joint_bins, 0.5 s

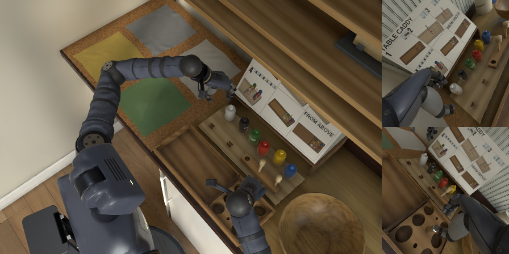R joints 80 41 -69 126 -117 83 -128, 463 -68 140, 0 0 -100, 87 50 0, 36, tips 15 21 124, 23 72 125, 6 73 126, -10 40 66, -21 40 59. L joints 76 62 -56 107 73 -79 26, 557 288 182, 0 0 -100, -97 26 0, 55, tips 15 -12 124, 21 -81 125, 4 -81 125, -13 -82 122, -27 -84 109. Torso joints 697. Base. Camera 113 -374 1332, 22 45 -87, 90 -44 0

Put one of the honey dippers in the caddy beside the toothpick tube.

137 92 123 70 126 120 108 104 128 127 128 128 130 128 128 129 128 128 128 128 128 128 128 128 128 128 128 128 128 128 147 128 128 128 128 128 128 128 128 128 128 128 128 128 128 128 128 128 128 128
